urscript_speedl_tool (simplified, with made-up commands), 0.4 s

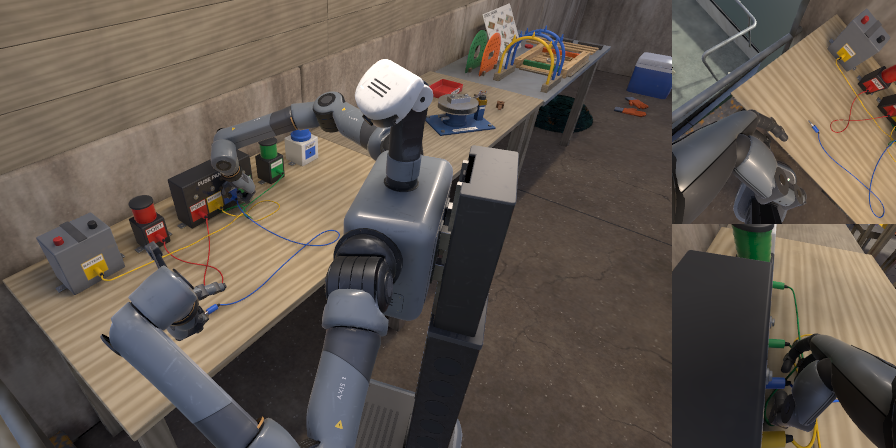R -338 850 1232, -47 88 12, 82 38 42, 15, tips 18 25 108, 26 68 109, 6 44 74, -13 40 66. L -255 658 593, 39 52 76, 66 -73 16, 48, tips 17 -2 124, 28 -90 125, 6 -44 75, -13 -40 66. Base. Camera 898, 0 61 79, 100 0 0

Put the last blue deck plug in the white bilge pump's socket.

right: speedl(in_tool([-0.141, -0.043, -0.113, 0.15, -0.03, -0.46]), a=5)
right: rq_move(225)
right: set_thumb([-0.002, 0.008, -0.002])
right: set_index([0.001, -0.005, -0.001])
right: set_middle([0.000, 0.000, 0.000])
right: set_ring([0.000, 0.000, 0.000])
left: speedl(in_tool([0.000, 0.000, 0.000, 0.00, 0.00, 0.00]), a=5)
left: rq_move(126)
left: set_thumb([0.000, 0.000, 0.000])
left: set_index([0.000, 0.000, 0.000])
left: set_middle([0.000, 0.000, 0.000])
left: set_ring([0.000, 0.000, 0.000])
set_base([0.000, 0.000, 0.000])
